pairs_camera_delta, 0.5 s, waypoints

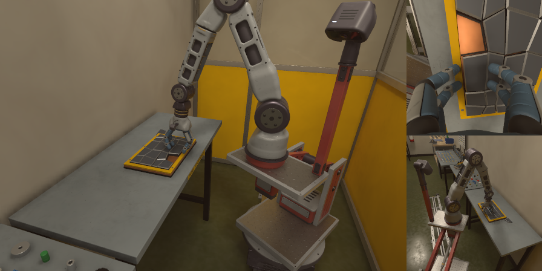R -112 50 1064, -12 90 41, -95 -23 21, 52, tips 18 -34 147, 18 34 146, -18 33 146, -18 -33 146. Base. Camera 546, 2 -90 -43

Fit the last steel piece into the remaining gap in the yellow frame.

position x=-3 y=-24 z=-2 rotation rx=-0.2 ry=+5.8 rz=+2.8 grip=+4 thumb thumb_x=+0 thumb_y=-1 thumb_z=+0 index index_x=+0 index_y=+2 index_z=+0 middle middle_x=+0 middle_y=+2 middle_z=+0 ring ring_x=+0 ring_y=-4 ring_z=+1 | base forward=+0 left=+0 turn_left=+0.0
